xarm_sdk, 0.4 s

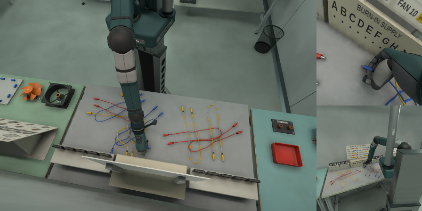R 550 367 0, -7 19 -98, 95 33 -1, 0, tips 18 34 106, 19 55 108, 6 44 65. Base. Camera 683 533 943, -38 -22 -90, -48 88 -1
arm.set_servo_cartesian([549.7, 366.6, -0.4, -179.7, -11.9, 109.0])
arm.set_gripper_position(0)
arm.move_thumb(17.9, 34.4, 105.7)
arm.move_index(18.6, 55.1, 107.9)
arm.move_middle(6.4, 43.8, 65.1)
base.move(0.0, 0.0, 0.0)

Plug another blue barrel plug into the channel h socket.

arm.set_servo_cartesian([546.7, 379.9, 29.6, -181.3, -17.2, 104.7])
arm.move_thumb(18.8, 48.5, 98.6)
arm.move_index(21.6, 40.6, 99.1)
arm.move_middle(6.4, 44.8, 63.2)
